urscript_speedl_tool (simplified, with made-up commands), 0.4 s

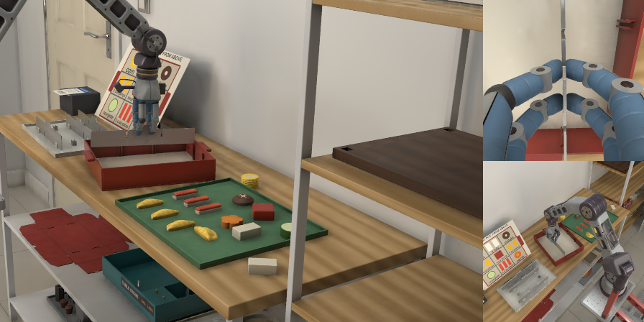R -252 551 1909, -5 100 0, -37 -2 93, 0, tips 18 -5 146, 18 7 146, -18 7 146, -18 -6 145. Base. Camera 657, 1 31 95, 100 -4 0

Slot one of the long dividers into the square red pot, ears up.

speedl(in_tool([0.000, 0.000, 0.037, -0.01, -0.04, 0.00]), a=5)
rq_move(255)
set_thumb([0.000, 0.000, 0.000])
set_index([0.000, 0.000, 0.000])
set_middle([0.000, 0.000, 0.000])
set_ring([0.000, 0.000, 0.000])
set_base([0.000, 0.000, 0.000])
